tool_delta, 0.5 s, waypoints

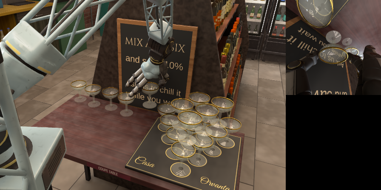R 44 541 1077, -12 91 39, -95 1 -31, 80, tips 0 -54 176, 30 104 173, 0 49 178, -30 104 173. Base. Camera 721, 1 48 88, 100 -2 0

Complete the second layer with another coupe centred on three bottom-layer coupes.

R548462407493501486485t500510499i500504498m500482498r500495502 B500500500
